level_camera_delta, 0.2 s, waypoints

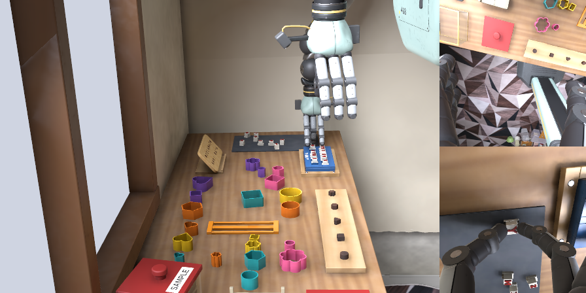R 275 698 2012, 0 100 -7, -8 -7 -99, 11, tips 0 -16 145, 23 104 128, 0 13 147, -23 101 130. L 183 317 1127, 0 100 0, -8 0 100, 126, tips 0 76 145, 23 -74 147, 0 -74 147, -23 -74 147. Base. Camera 726, -2 33 94, 100 5 0

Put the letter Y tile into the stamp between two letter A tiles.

R500501500502499500489t500504499i500493506m500493497r500494505 L500500500500500500500 B500500500
